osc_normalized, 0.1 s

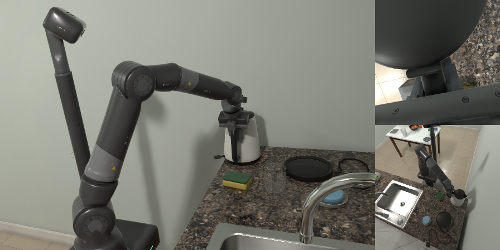R 369 541 127, 0 33 -94, 100 -2 -1, 24. Camera 669 -656 657, -37 86 -35, 93 35 -10

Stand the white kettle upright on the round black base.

[0.000, 0.000, 0.000, 0.000, 0.000, 0.000, 1.00]
